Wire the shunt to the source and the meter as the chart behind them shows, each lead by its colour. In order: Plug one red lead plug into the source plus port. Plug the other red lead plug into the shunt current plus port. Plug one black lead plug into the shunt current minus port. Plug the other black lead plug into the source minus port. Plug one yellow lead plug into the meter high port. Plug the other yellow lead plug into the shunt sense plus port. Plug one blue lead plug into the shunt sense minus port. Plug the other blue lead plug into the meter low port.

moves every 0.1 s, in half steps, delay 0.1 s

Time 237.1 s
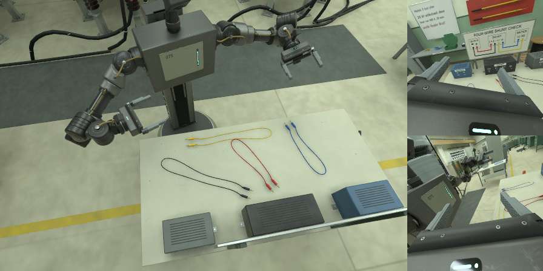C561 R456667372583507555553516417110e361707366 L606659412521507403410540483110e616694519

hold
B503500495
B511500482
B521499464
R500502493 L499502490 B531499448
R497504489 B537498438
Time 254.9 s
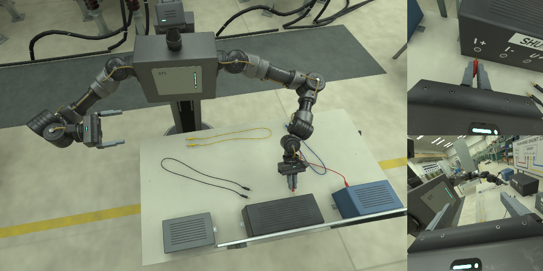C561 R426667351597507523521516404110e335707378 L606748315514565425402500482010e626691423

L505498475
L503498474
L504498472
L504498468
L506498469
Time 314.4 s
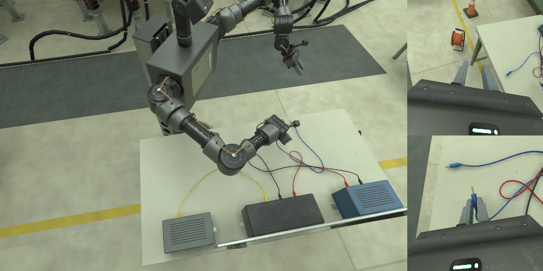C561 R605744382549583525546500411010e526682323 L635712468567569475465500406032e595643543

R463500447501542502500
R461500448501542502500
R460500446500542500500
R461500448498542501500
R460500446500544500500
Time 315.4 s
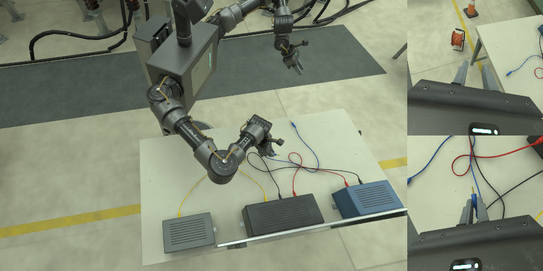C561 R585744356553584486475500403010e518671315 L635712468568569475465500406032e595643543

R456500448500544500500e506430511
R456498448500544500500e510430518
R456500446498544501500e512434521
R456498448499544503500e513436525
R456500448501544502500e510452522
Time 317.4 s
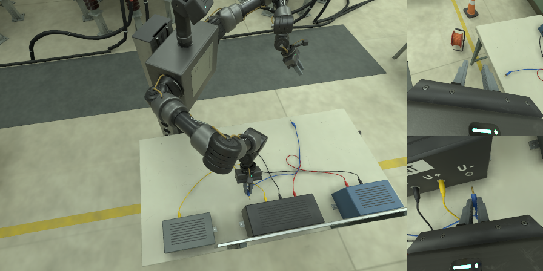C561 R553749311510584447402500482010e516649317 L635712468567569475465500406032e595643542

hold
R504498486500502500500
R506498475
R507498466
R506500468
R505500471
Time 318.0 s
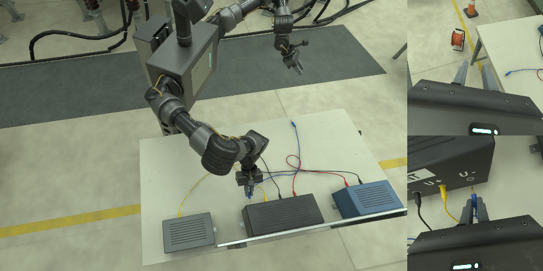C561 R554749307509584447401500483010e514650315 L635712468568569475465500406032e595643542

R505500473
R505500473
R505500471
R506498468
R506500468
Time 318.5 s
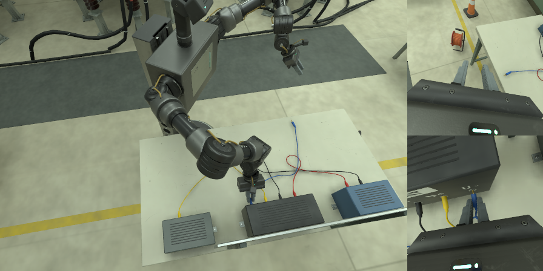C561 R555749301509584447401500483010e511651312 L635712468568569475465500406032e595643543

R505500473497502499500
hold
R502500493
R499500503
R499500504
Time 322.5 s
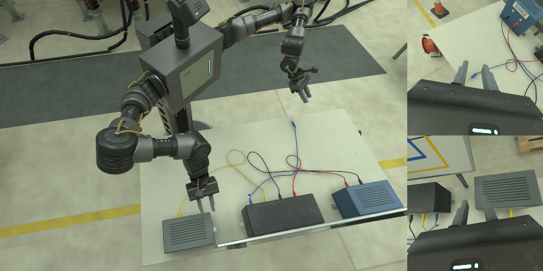C561 R501712282518574436404500473031e444629309 L631712414556569455438500422032e615643502

R497500500 B500500418
B500500414
B500500414
B500500413
B500500412
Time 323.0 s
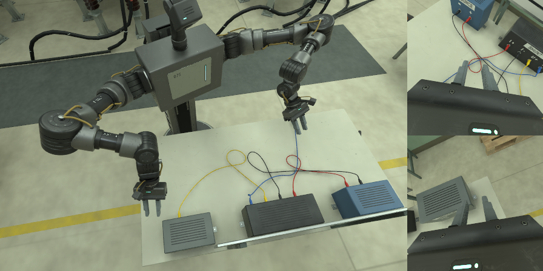C561 R448712281498574433400500503031e402629323 L612712368540569440417500444032e623643456

B500500412
B500500415
B500500418
B500500421
B500500427
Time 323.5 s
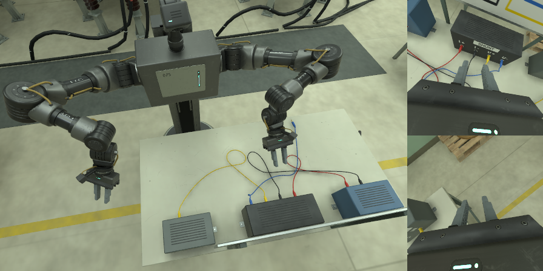C561 R397712295478574437405500533031e366629350 L579712328520569431404500472032e617643409

B500500431
B500500435
R502500500 B500500442
L502500502 B500500449
B500500458
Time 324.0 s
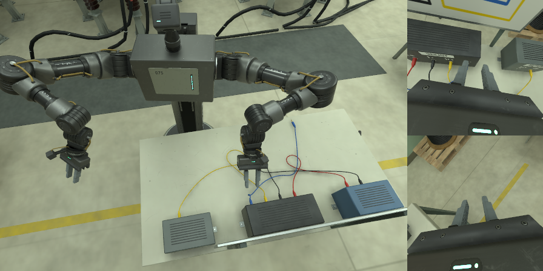C561 R362712316464574444416500554031e344629378 L547712306504569428400500495032e602643374

L504500502 B500500465
R502498498 B500500472
B500500481
R502500498 L502500500 B500500490
R504500498 L504500500
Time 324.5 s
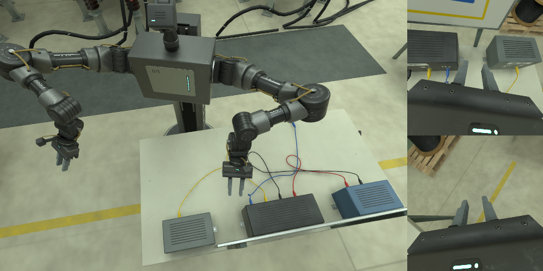C561 R349712328458574448422500562031e336629393 L532712299496569428400500505032e592643359

hold
R502498500
hold
hold
E502500
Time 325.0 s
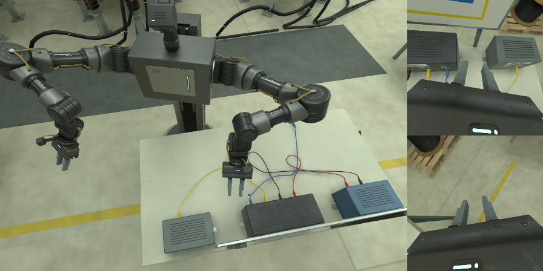C561 R349712328458574448422500562031e336629393 L532712299496569428400500505032e592643359

E517500
E545501
E581502
R500500500 E613502
E633502
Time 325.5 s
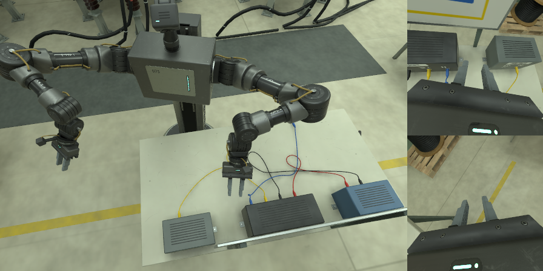C561 R349712327458574448422500562031e336629393 L532712299496569428400500505032e592643359

E638502
E626502
E600502
E564502
hold
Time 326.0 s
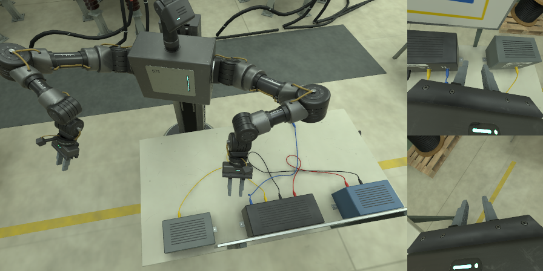C561 R349712327458574448422500562031e336629393 L532712299496569428400500505032e592643359

hold
hold
hold
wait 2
B500500499
B500500490
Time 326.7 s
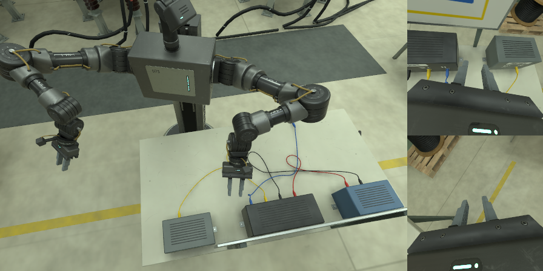C561 R349712327458574448422500562031e336629393 L532712299496569428400500505032e592643359

B500500473
R497500503 L497500500 B500500456
L494498500 B500500447
L494498500 B500500450
R499500501 B500500463
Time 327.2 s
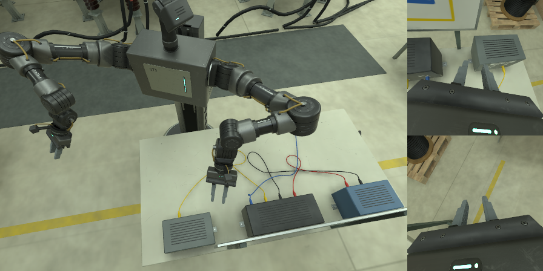C561 R334712344452574453430500572031e330629408 L512712292487569429402500518032e581643347

B500500482
R507496498
R507498495 L507502501
R503500497
hold
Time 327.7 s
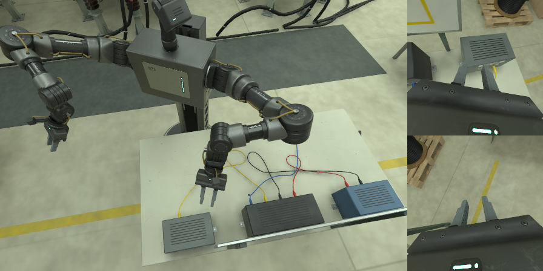C561 R329712350450574456434500575031e327629417 L505712290484569430403500522032e573643339

L497498500
hold
hold
hold
B500500504
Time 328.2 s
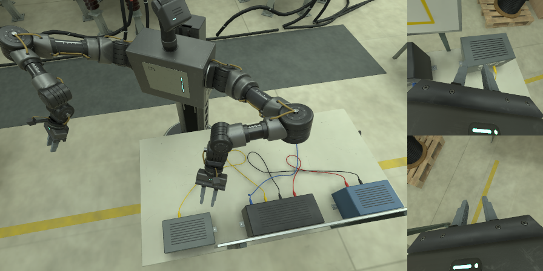C561 R329712350450574456434500575031e328629417 L505712290484569430403500522032e573643339

B500500516
B500500534
R504498498 L506500500 B500500551
R507498495 L508502500 B500500564
B500500570
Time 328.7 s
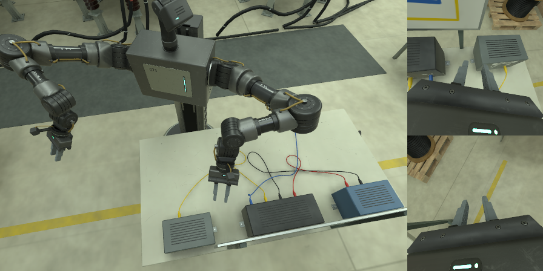C561 R341712336455574451426500567031e331629405 L521712295491569429401500512032e583643348

L503500503 B500500570
B500500563
L498498501 B500500551
B500500537
R497500502 L496498498 B500500518
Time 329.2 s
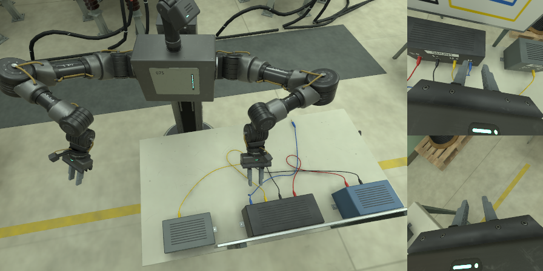C561 R370712310467574442413500550031e346629375 L556712311507569428400500490032e604643378

hold
R494500501 L492498498
hold
L500500500
hold
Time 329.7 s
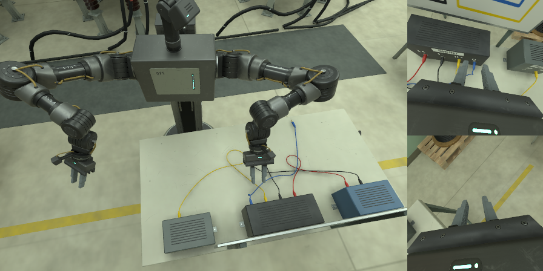C561 R372712309468574441412500548031e348629371 L557711312508569428401500488032e606643381

hold
hold
hold
R500498500 L500498500
R500490500e500490500 L500490500e500490500
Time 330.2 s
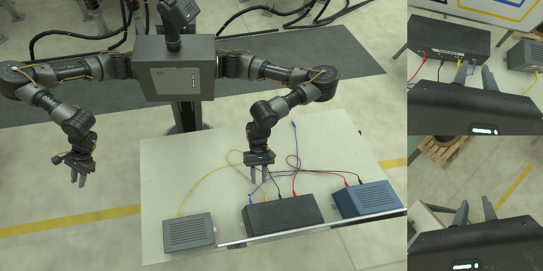C561 R372712309468574441412500548031e348629371 L557712312508569428401500488032e606643381

R500476500e500476500 L500476500e500476500
R500462500e500462500 L500460500e500460500
R498450501e499452503 L498448501e501452502
R501442502e499448505 L501442502e499448503
R501444502e498450504 L501446502e499450503
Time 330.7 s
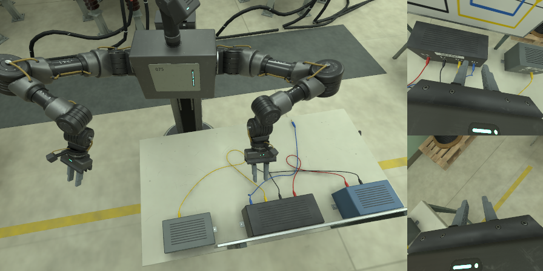C561 R372704309468574441412500548031e348623371 L557704312508569428401500488032e606637382

R501450502e500454500 L501452502e500452500
R500454500e499452498 L500454500e499454498
R499450498e500450500 L499450498e500450500
R500454500e500452500 L500454500e500452500
R498454501e500454500 L500454500e500454500
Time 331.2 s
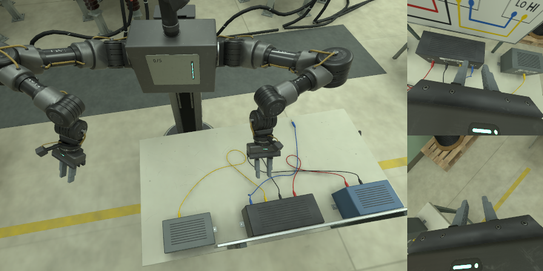C561 R372692309468574441412500548031e348611372 L557691312508569428401500488032e606625382

R499454503e500454500 L501454502e500454500
R500454500e500454500 L500454500e500454500
R500456500e502456499 L500456500e500456500
R500456500e502456499 L498456501e499456498
R500456500e500454500 L500456500e499456498
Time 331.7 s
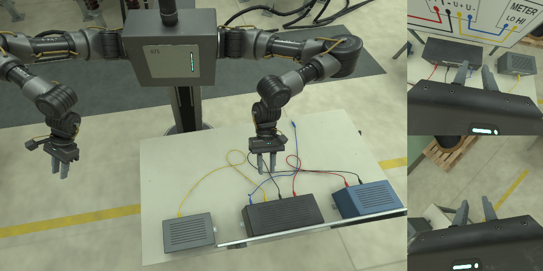C561 R372681309468574441412500548031e348600372 L557681312508569428401500488032e606614382

R500462500e501458497 L500460500e501458497
R500474500e501468495 L500472500e501468497
R500488500e501484495 Le501482497
hold
hold
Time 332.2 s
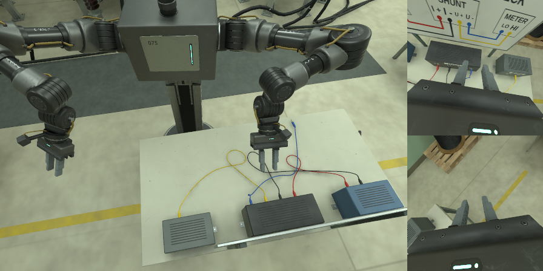C561 R372674309468574441412500548031e348591371 L557674312508569428401500488032e606606381

hold
hold
L510508510503492501500
L522522518504482500500
L535538528507470500500e474486476
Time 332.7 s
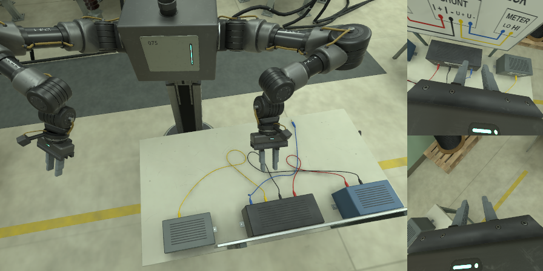C561 R372674309468574441412500548031e348591371 L558675313510570429401499485032e606606381

L541546534508462502500e461474469
L545550538509458504500e459474468
L545550541509456504500e458476467
L546552543511456503500e457482465
L546550543511456503500e466492469
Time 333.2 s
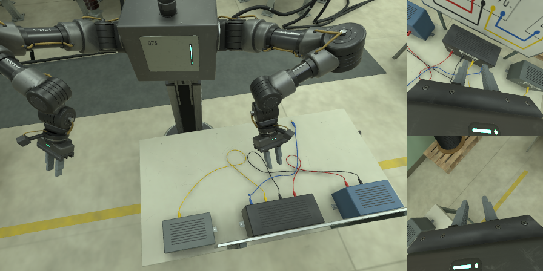C561 R372674309468574441412500548031e348591371 L568686321529575440410499455032e598601375

L547550542510458506500e478506478
L546552543508458507500e490518483
L545552541508458507500
L543550542508458507500
L544550544507456508500
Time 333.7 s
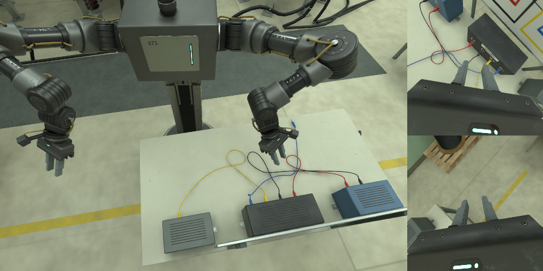C561 R372674309468574441412500548031e348591371 L579699331543581459431500428032e594603370

L541552543507456508500
L541552543505458509500
L541550543505458509500
L540548546504458507500
L539546544504458507500
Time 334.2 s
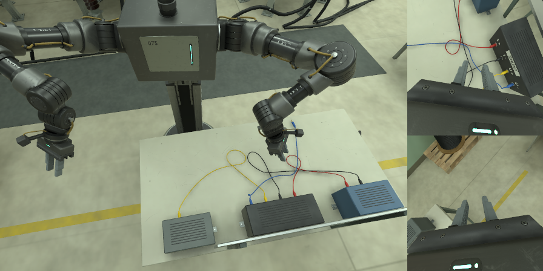C561 R372674309468574441412500548031e348591371 L589711341548585479461500408032e597611370

L538542545501456506500
L538540545500456504500e522524515
L537540548502456503500e519522512
L538538550501458502500e520526514
L537534548501456502500e525532520
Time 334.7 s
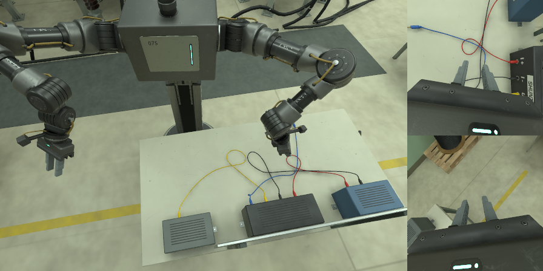C561 R372674309468574441412500548031e348591371 L598721352549587498495500400032e602618372

L536534551500456500500
L535530549500456500500
L534528552501458497500
L534526552501456495500
L533524553501456495500
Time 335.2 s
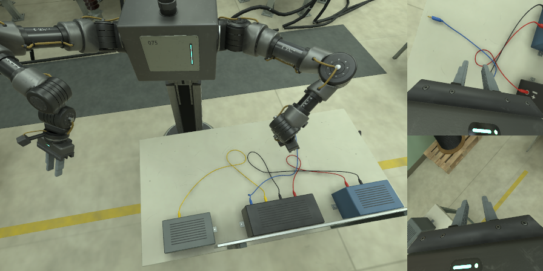C561 R372674309468574441412500548031e348591371 L607729364547587515531500405032e608625377

L533522553503456494500
L531518554503458494500
L529518555505458493500
L529516555505458493500
L529516555506456494500
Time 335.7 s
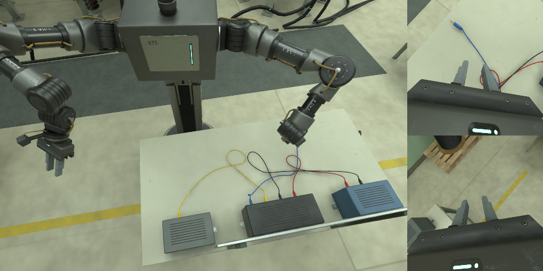C561 R372674309468574441412500548031e348591371 L614734377543584534562500422032e611630381

L529514555508456493500
L527514554508458493500e511514515
L527516554509458495500e510514513
L527516554507458496500
L526514552507458496500
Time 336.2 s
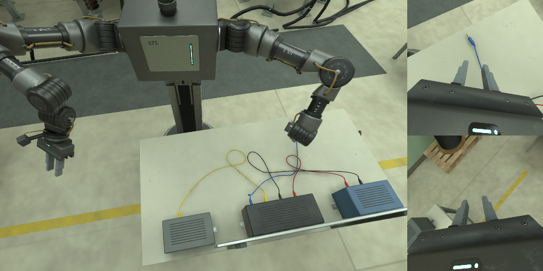C561 R372674309468574441412500548031e348591371 L621737390532579552585500448032e614634385

L526514552509458495500
L526516552510458497500
L526518552510458497500
L523520551508458498500
L520534551508462498500
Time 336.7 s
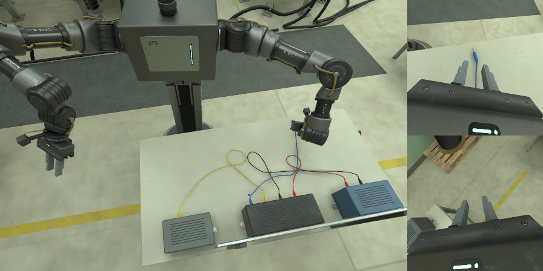C561 R372674309468574441412500548031e348591371 L627741402513574565598500480032e617639390

L517546546506470499500
L510550533504484500500e495548503
L505542520501492502500
L501524509
hold
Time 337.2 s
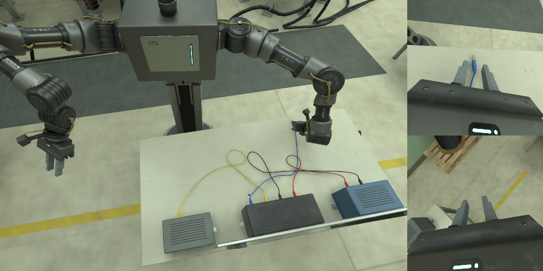C561 R372674309468574441412500548031e348591371 L630751410501572570600500498032e617649392

L500500500
hold
hold
L502518508500504500500
L504536519500506500500e498528508
L503542521e496536509
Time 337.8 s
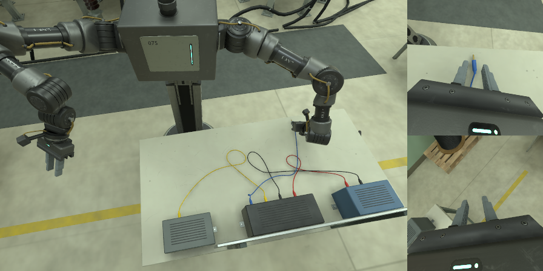C561 R372674309468574441412500548031e348591371 L630752411501572569600500498032e617650392

L503536517e497532511
hold
L499510503
hold
hold
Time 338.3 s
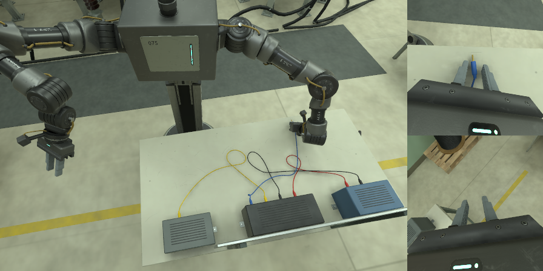C561 R372674309468574441412500548031e348591371 L631759414503572569600500496032e616657394

hold
L500500500500500500468
hold
hold
hold
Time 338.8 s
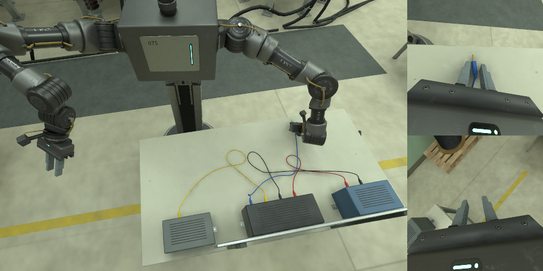C561 R372674309468574441412500548031e348591371 L630760414503572569600500496015e616657394

hold
hold
L501486497500502500500
L501460495500508500500
L495434487497516499500
L483418475497524499500
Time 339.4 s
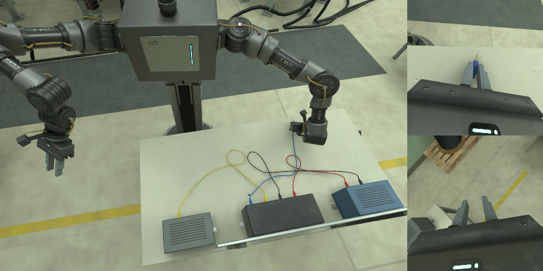C561 R372674309468574441412500548031e348591371 L631757413504572569600500494011e617654394

L465428460496532500500
L452452449496538500500
L440478440494542501500
L435490436495542503500
L434494439495542503500e468492440
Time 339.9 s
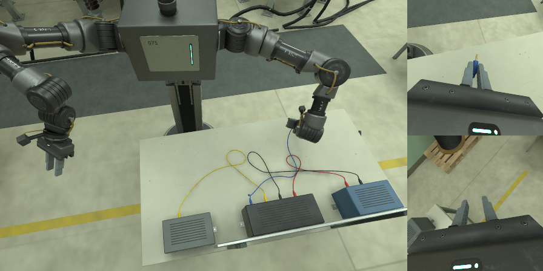C561 R372674309468574441412500548031e348591371 L622743404522575562595499468011e619644395

L432496438493542504500e462490434
L432496438491542505500e456492433
L431496436494542506500e449488428
R500500500 L432496438494542506500e444486426
L431496436494542506500e440488428
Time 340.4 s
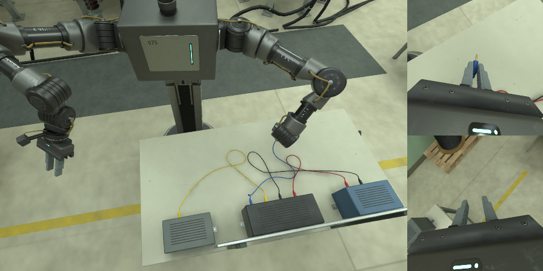C561 R372674309468574441412500548031e348591371 L606742389538579548578500438011e610642380

L431494436495542507500e439484434
L431494436495542507500e431482433
L431496436495542507500e429484437
L430496439497542506500e430488443
L429496437497542506500e433496451
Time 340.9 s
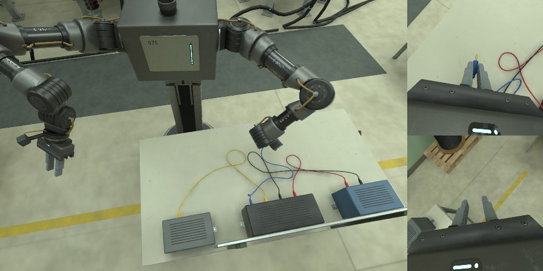C561 R372674309468574441412500548031e348591371 L590741374548583529552500415011e594638363

L427496438497542506500e426496452
L426498439498542504500e415488450
L427498441499542503500e409482451
L427498441499544503500
L425498442498544501500
